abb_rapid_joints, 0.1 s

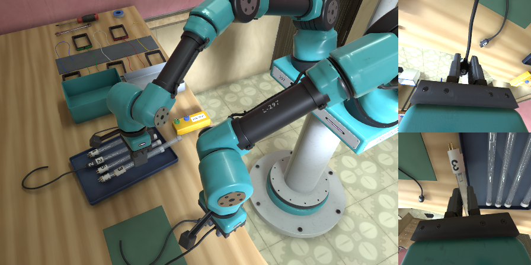R joints -18 67 56 -13 56 21, 810 -9 97, 9 18 -98, 7 -98 -17, 13. L joints -2 46 81 -23 56 23, 725 283 145, 0 -1 -100, 12 -99 1, 19. Camera 907 518 811, -31 -57 -76, -87 49 0
T_ROB_R: MoveAbsJ [-17.7,67.1,55.5,-13.2,56.2,20.6], vmax, fine, tool0;
T_ROB_R: g_MoveTo 13.3;
T_ROB_L: MoveAbsJ [-2.4,46.4,80.8,-23.3,56.1,22.9], vmax, fine, tool0;
T_ROB_L: g_MoveTo 19.0;

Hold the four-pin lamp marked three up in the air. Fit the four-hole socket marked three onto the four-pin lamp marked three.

T_ROB_R: MoveAbsJ [-17.5,64.6,56.5,-3.3,57.7,16.1], vmax, fine, tool0;
T_ROB_R: g_MoveTo 0.3;
T_ROB_L: MoveAbsJ [-2.9,45.0,74.4,-15.4,64.3,19.6], vmax, fine, tool0;
T_ROB_L: g_MoveTo 0.0;
